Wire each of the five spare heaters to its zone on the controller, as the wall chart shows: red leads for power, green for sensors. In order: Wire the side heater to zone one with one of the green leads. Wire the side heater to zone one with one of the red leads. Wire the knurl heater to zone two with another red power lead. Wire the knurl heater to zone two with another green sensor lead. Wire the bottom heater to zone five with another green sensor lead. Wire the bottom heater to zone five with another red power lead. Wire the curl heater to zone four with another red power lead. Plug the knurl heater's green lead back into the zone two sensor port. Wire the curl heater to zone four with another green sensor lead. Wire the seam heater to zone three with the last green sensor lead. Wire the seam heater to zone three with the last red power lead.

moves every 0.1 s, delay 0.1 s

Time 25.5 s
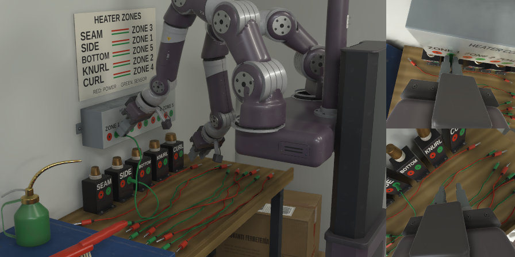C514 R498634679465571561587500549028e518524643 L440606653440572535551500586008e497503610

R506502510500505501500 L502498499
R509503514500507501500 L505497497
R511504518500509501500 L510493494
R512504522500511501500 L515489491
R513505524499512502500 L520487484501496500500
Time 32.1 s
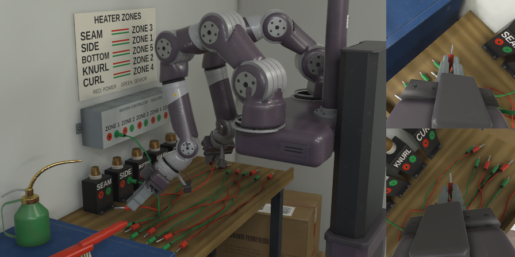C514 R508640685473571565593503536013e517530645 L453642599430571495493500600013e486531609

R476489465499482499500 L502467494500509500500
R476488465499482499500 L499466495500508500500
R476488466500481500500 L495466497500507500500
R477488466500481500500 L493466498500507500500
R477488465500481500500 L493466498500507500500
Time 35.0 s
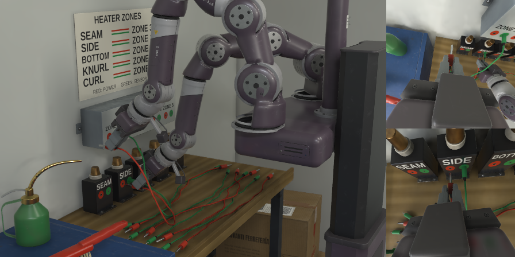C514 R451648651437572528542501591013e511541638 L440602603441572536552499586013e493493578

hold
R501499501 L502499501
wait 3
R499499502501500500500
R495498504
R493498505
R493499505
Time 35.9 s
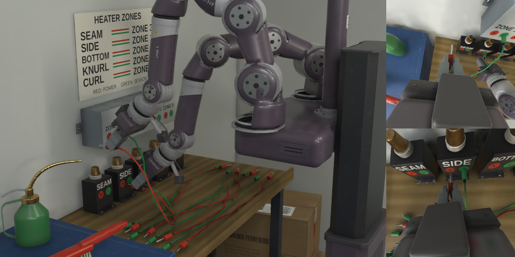C514 R449647652437572529542500591013e511542639 L440602603441572536552499586013e493493578

R492499506501500501500
R489498507
R489498507
R490498507
R489498507
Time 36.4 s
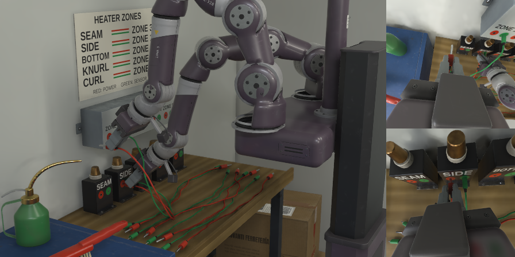C514 R445648655438573529542500591013e510544641 L440602603441572536552499586013e493493578

R486498509501500503500
R486498509
hold
hold
R494498504501500503500
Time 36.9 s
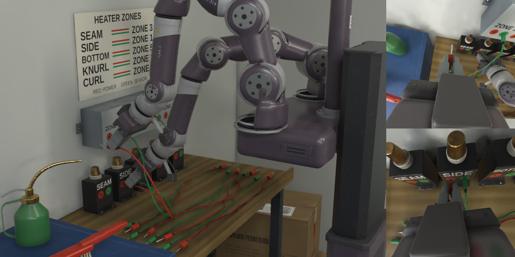C514 R445648655438573529542500591013e510544641 L441601602441572536552499586013e493493578

R501499501501500502510
R502499500
hold
hold
hold
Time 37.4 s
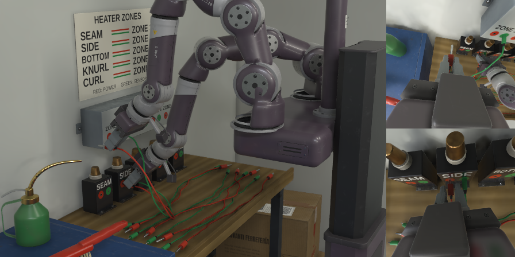C514 R445648655437572529542500591023e510543640 L440602604441572536552499586013e493493578

R502500500500503501500
R501501501500505501500
R501501501501506501500
R502501501501506501500
R502501500
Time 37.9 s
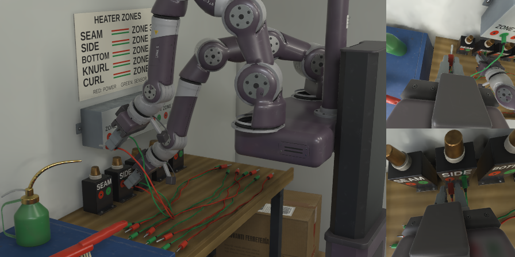C514 R445648655439571534548500587023e510545638 L440602603441572536552499586013e493493578

hold
hold
R501498501500500500478
hold
R501499500
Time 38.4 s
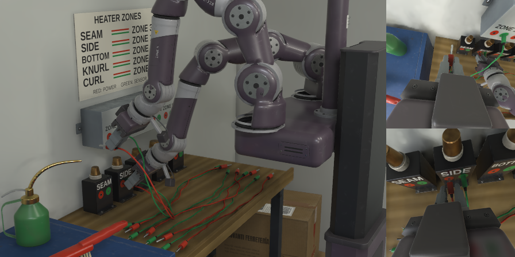C514 R445649655439571535550499587013e510545638 L440602603441572536552499586013e493493578

R501499500500500501500
hold
hold
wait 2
R498498502
R495498504500500501500
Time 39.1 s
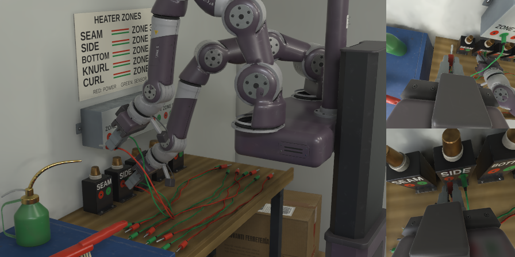C514 R445649655439571536550500587013e510546638 L440602603441572536552499586013e493493578

R491498506
R489497508501500502500
R487497509
R487497509502500503500
R489497508
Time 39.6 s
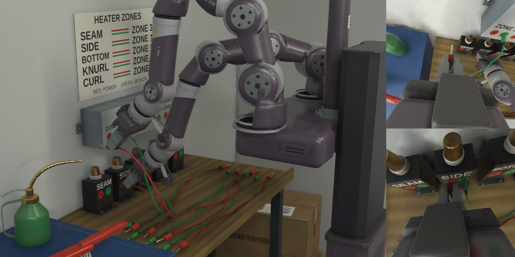C514 R443649656439571535550500587014e509547639 L440601603441572536552499586013e493493578

hold
hold
hold
R494497505501500503500
R497498504501500502500
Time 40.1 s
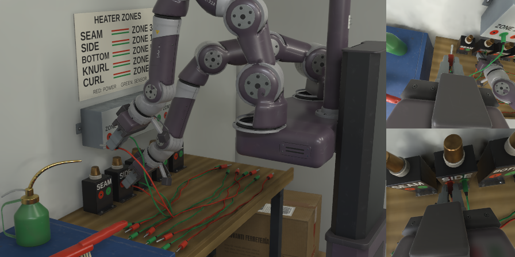C514 R443649656439571535550500587014e509547639 L440602603441572536552499586013e493493578

R500498502500500501500
R503499500
hold
R504499500
hold
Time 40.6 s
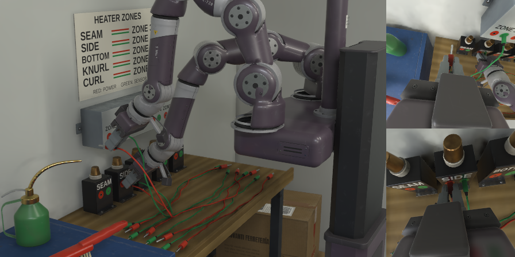C514 R443649656439571535550500587014e509546639 L440602603441572536552499586013e493493578

hold
R503499500500500500515
hold
R504498499
R506497498
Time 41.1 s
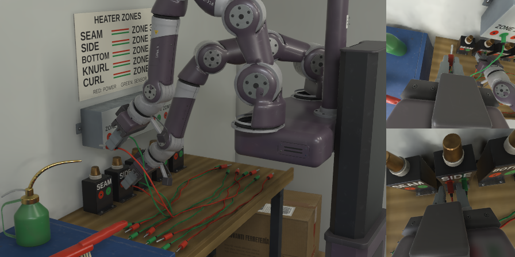C514 R444648656439571535550500587029e510546639 L440602603441572536552499586013e493493578

R511493496
R516488492500502500500
R525484488500505500500
R535482485500508500500 L502498501
R542481481500511500500 L503499506
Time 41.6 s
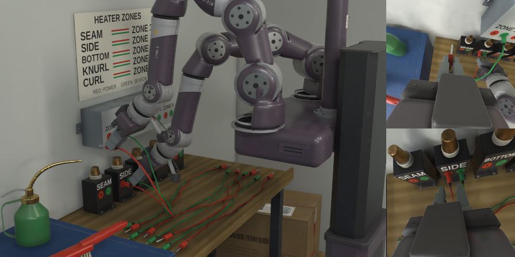C514 R454642650441571538555501583029e513537632 L440602603441572536552499586013e493493578

R546481479501513500500 L505500513
R548481480501514500500 L507502524
R549480482500514500500 L508503534
R550481493500515500500e515478476 L510504539e503503515
R549484508500515499500 L510504540
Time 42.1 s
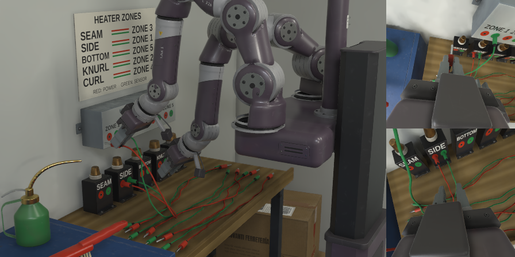C514 R480632641452571552574501567029e522524617 L443603617441572536552499586013e495495588

R542489527500513499500 L510504540
R534493542500510500500 L509503539
R528495548500509500500 L505503534
R526496545500508500500 L500503527
R520497532501506500500 L497502519
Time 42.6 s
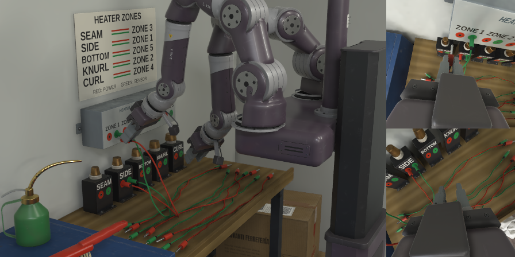C514 R497628661462571559585501553029e522519626 L446606636441572536551499586013e498499601

R513497520501504500500 L496501513
R507498509 L497500506500500501500
hold
hold
hold
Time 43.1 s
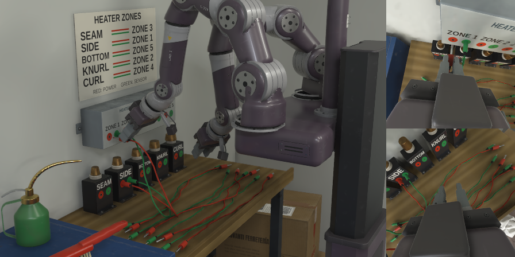C514 R501628666464571561587501550029e522518630 L444607640441572536552500586013e497500603

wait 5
L501499499
hold
hold
hold
L497498502
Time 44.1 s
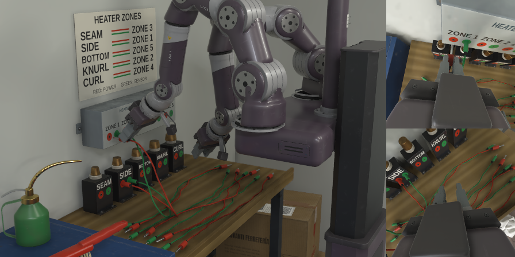C514 R501628666464571561587501550029e522518630 L444607640441572536552500586013e497500603

L494498504500499500500
L493498505
L493498505
L491498506
L489499507500500501500
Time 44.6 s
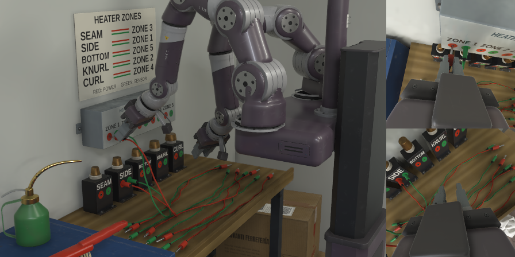C514 R501628666464571561587501550029e522518630 L440606642441572536551500586013e496501604

L488499507
L489498506
L489498506501500501500
L488497507
L488497507
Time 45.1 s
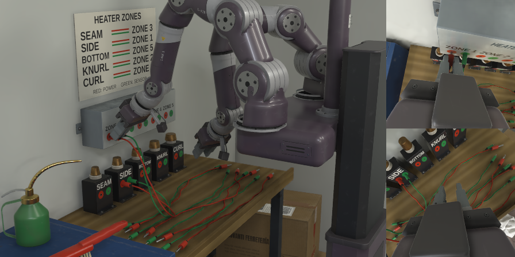C514 R502627665464571561587501550029e522518630 L437607644442573535551500586013e494503605

hold
hold
hold
hold
L499498501
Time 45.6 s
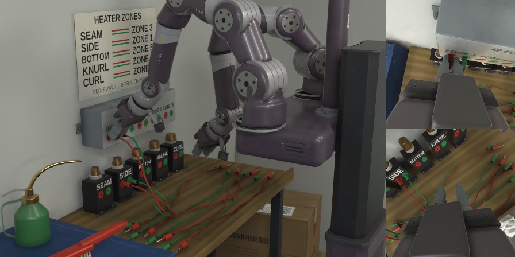C514 R501628666464571561587501550029e522518630 L435607645441573535551500586013e493503605

L501498499500500501500
L502498499
hold
hold
R503499503500502500500 L501498499500500501515
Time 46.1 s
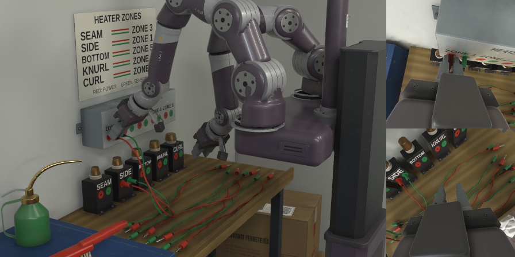C514 R501628666465571561587501550029e522518630 L435607645441573535551500586013e494503605

R505501509500505500500
R507503516500508500500 L503498498
R510504521500511500500 L506497498
R512504526500513500500 L511493495500499500500
R513505529500515500500 L516488490500498500500
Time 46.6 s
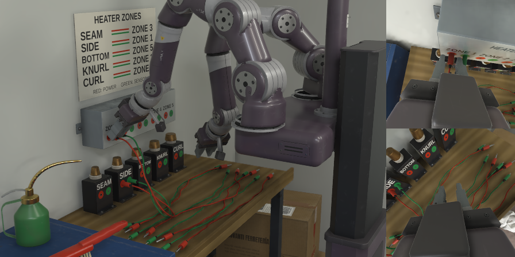C514 R505630677477571566595501532029e519520636 L438604643440572535550500587028e495501604

R514506529501515500500 L523486481500495500500
R514506529501515500500 L527487474501490501500
R514505529500516500500 L527492469501486501500
R514505529500516500500 L524499468500483501500
R513506529500515501500 L517508472499481501500
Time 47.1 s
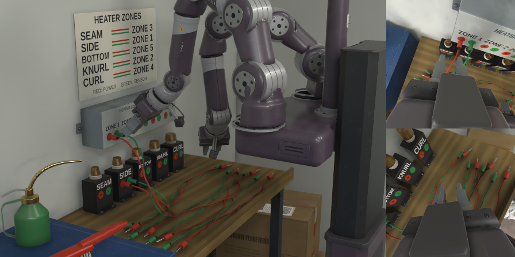C514 R513634693498571570600501503029e516524650 L451601628433571521529499596028e505494601

R514506529500515500500 L510515476499481501500
R513506528501515500500 L506520479499481500500
R513506527501515500500 L503523481500481500500
R514505527500515500500 L502524482500481500500
R514505527500516500500 L502525483500481500500
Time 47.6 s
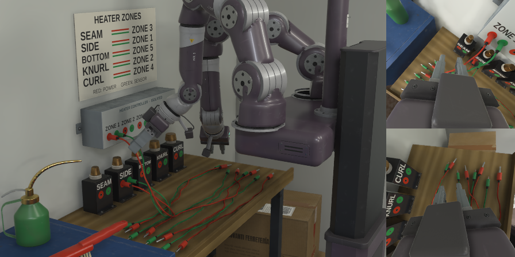C514 R520637709518571568597500474029e516528665 L452613618430571496494500600028e502503610

R514505527501516500500 L501525483500481501500
R513505528501515500500 L501525483500481501500
R512506527500515500500 L501525484500482500500
R512507526500515500500 L501526484500482500500
R511508525501515500500 L501527484500482500500
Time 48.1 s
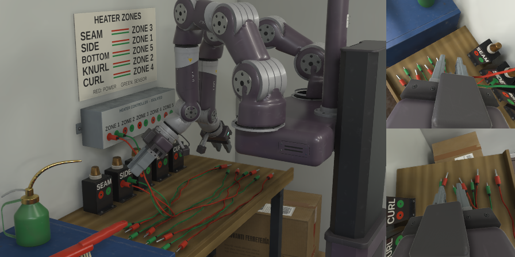C514 R526641723536571561586500449029e518533680 L452626610434571474462499593028e497517619

R509509524501515500500 L500529485500482500500
R507512522500515500500 L497532487500482500500
R504515520500515501500 L495534489500483500500
R500518516501514501500 L493535492500485500500
R497519511501512500500 L491535495500487500500
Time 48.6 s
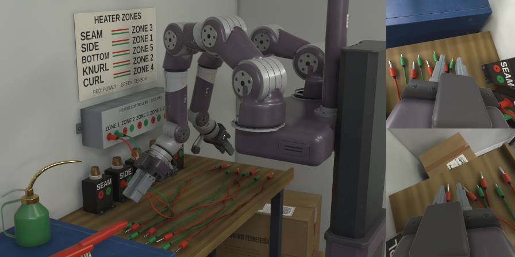C514 R529649735551571548568501427029e521545691 L450645604447571453434500575028e489536623

R497514506500508500500 L492527497501491500500
R498508503500505500500 L495518498501494500500
R499503501 L498508499
hold
hold
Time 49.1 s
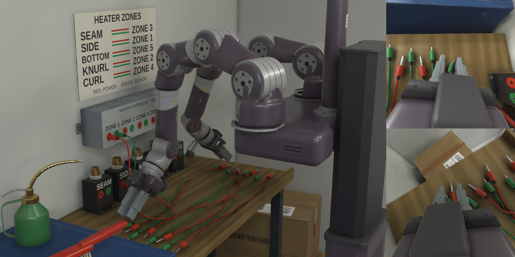C514 R527654737556571543561500421029e521552693 L447654603452571448427500568028e486545623

hold
hold
hold
hold
hold
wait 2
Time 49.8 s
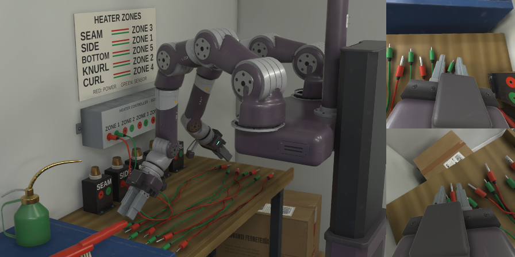C514 R527654737556571544561500421029e521552693 L447654603452571449427500568028e486545623

R500499498
hold
hold
hold
R505500503500500500482 L498501498500502500482
R509503506 L495502498500505500500
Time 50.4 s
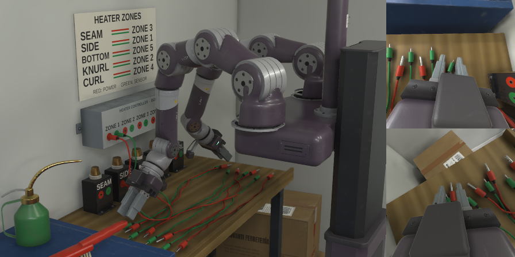C514 R528654737556571544561500421026e521552693 L446654603451571449428500569010e485545623

R512505507 L491503497500509500500
R512506507 L488504496500512500500
R508508505 L488505496500512500500
R504510501 L490506496500510500500
R501510499 L494508498500507500500
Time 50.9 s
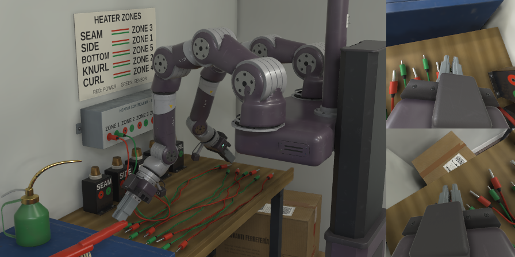C514 R532658740556571543561500421011e524556696 L440657602442571459442500582010e482548619

R500508499500499500496 L498510498
L500510499
L500508500
L501505500
L501501499
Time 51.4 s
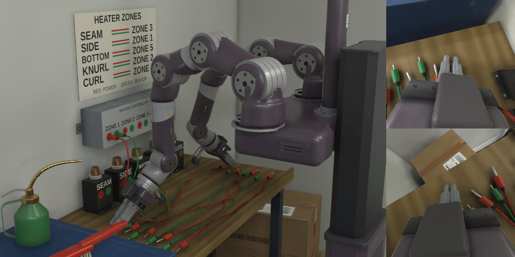C514 R532661740555571544562500421005e524558696 L440662602441571460444500583010e482553618

R501500499500500501497
L501499499500500500496
hold
R501499499500500500507
hold
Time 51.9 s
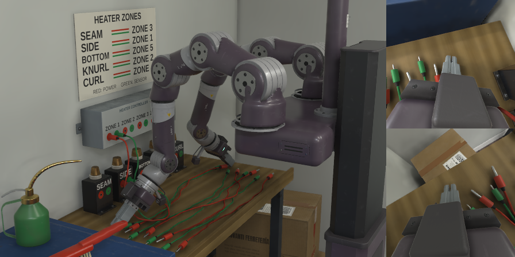C514 R532661740555571544562501421005e524558696 L440662601441571460444500583002e482552618

hold
R503498497
R505496494 L500499500
R506498493 L496497503
R506501493500500500510 L493496505
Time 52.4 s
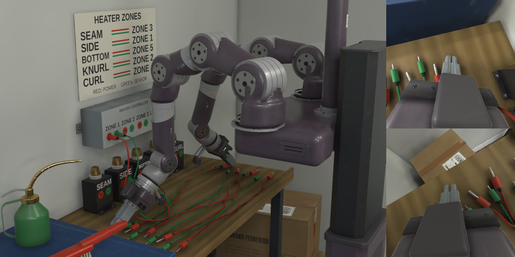C514 R534660738555571544562501421011e524556696 L439661603441571460444500583002e482552618

R504501495500500500506 L492499507
R502500498 L492501507501500500507
L495501504
hold
hold
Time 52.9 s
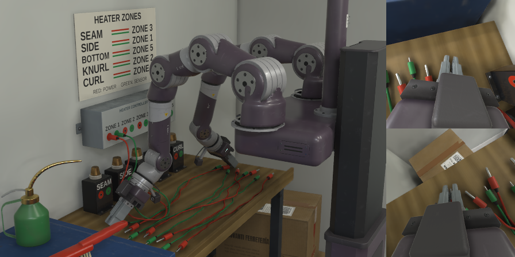C514 R535661738555571544562501422011e524556695 L436662605442571461444500583009e481553619

R501498499
R501494499
R500490499
R496486496 L500493499
R492485493500501499517 L502486499500499500519
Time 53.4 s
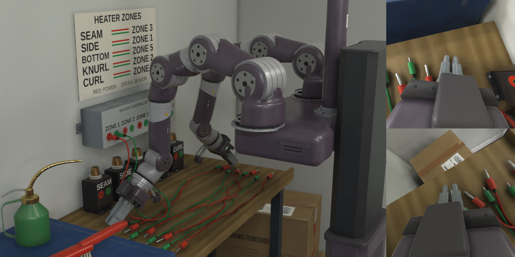C514 R534657737555571544562501422011e523553695 L436661605441571461444500583009e481552619

R487488489 L509485499500495500500
R483493487500500500500 L516488499499490500500
R486496489 L522492499499485500500
R490497492 L527495498500483500500
R495498495 L527497499500482500500
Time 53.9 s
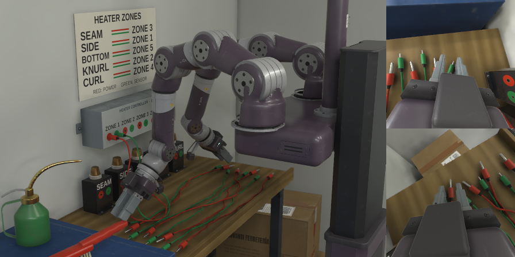C514 R526654732555571544562500421028e520551690 L445655605450571450429500570028e485547623

L526497499500483500500
L520498499500487500500
L513498499500492500500
hold
L502500499
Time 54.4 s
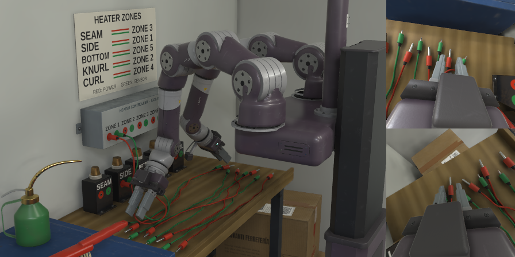C514 R526654731555571543562500421028e519551689 L453654605461571441417500555028e488546626

L501500499500499500500
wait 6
L500499499
hold
hold
L500500499
hold
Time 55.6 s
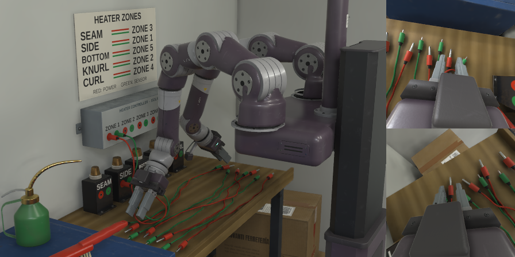C514 R526654731555571543562500421028e519551689 L453654605462571441416500554028e488547626

hold
L501499499
R503500501501501500483
R507501504501502500500
R511502508500503500500
R514503510500503500500
